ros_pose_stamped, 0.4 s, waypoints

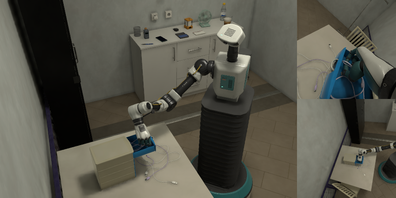R 586 -348 183, 7 8 -99, 68 73 10, 0, tips 17 38 110, 20 54 111, 6 45 64, -10 42 57, -22 41 52. Camera 1717 260 1415, -73 -37 -57, -42 90 -5
pose: {position: {x: 0.5860, y: -0.3482, z: 0.1828}, orientation: {x: 0.367, y: 0.929, z: 0.049, w: 0.017}}
gripper: {position: 0.0000}
thumb: {thumb_x: 0.0167, thumb_y: 0.0377, thumb_z: 0.1096}
index: {index_x: 0.0204, index_y: 0.0543, index_z: 0.1112}
middle: {middle_x: 0.0064, middle_y: 0.0446, middle_z: 0.0642}
ring: {ring_x: -0.0101, ring_y: 0.0419, ring_z: 0.0575}
little: {little_x: -0.0216, little_y: 0.0412, little_z: 0.0523}

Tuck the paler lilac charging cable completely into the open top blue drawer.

pose: {position: {x: 0.5860, y: -0.3483, z: 0.1828}, orientation: {x: 0.367, y: 0.929, z: 0.049, w: 0.017}}
gripper: {position: 0.0025}
thumb: {thumb_x: 0.0147, thumb_y: 0.0334, thumb_z: 0.1145}
index: {index_x: 0.0206, index_y: 0.0591, index_z: 0.1144}
middle: {middle_x: 0.0064, middle_y: 0.0446, middle_z: 0.0645}
ring: {ring_x: -0.0101, ring_y: 0.0418, ring_z: 0.0575}
little: {little_x: -0.0210, little_y: 0.0407, little_z: 0.0526}
